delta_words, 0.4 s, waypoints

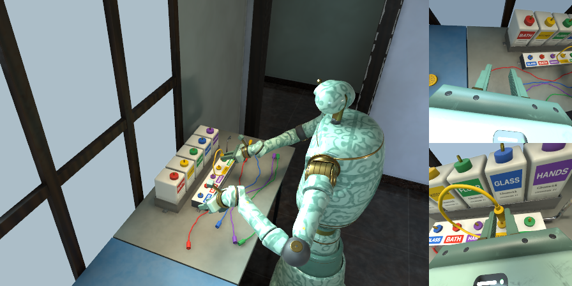R 68 1214 1573, -86 44 25, 28 0 96, 19. L -22 1082 1082, -56 68 48, 65 0 76, 38. Base. Camera 1346, 1 58 81, 100 -1 0

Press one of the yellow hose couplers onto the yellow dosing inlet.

R left 22 down 21 away 7 tipaway 0 close 19 L right 0 B500500500
